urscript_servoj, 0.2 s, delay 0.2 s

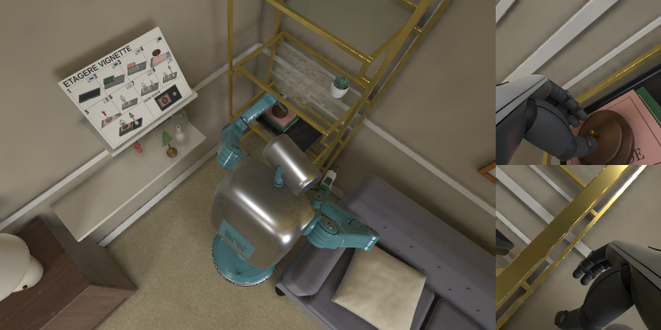R joints 61 42 -99 117 -43 -77 105, 532 -118 787, 72 9 -68, 68 9 73, 53, tips 15 13 124, 21 80 125, 4 81 125. L joints 51 34 -18 87 27 -74 25, 664 354 841, 12 -2 -99, -98 -18 -11, 26, tips 15 -26 125, 21 -67 125, 5 -67 125. Torso joints 207. Base. Camera -312 -148 2169, 36 26 -89, 66 -75 5
servoj([1.0693, 0.7243, -1.7330, 2.0432, -0.7535, -1.3358, 1.8243]) # right
rq_move(115) # right
set_thumb([0.015, 0.013, 0.124]) # right
set_index([0.021, 0.080, 0.125]) # right
set_middle([0.004, 0.081, 0.125]) # right
servoj([0.8959, 0.5993, -0.3224, 1.5245, 0.4669, -1.2979, 0.4286]) # left
rq_move(187) # left
set_thumb([0.015, -0.026, 0.125]) # left
set_index([0.021, -0.067, 0.125]) # left
set_middle([0.005, -0.067, 0.125]) # left
set_torso([0.207])
set_base([0.000, 0.000, 0.0000])

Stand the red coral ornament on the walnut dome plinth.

rq_move(114) # right
servoj([0.9054, 0.6007, -0.3209, 1.5312, 0.4716, -1.3136, 0.4283]) # left
rq_move(189) # left
set_thumb([0.015, -0.027, 0.124]) # left
set_middle([0.004, -0.066, 0.125]) # left
set_base([0.000, 0.000, -0.0001])
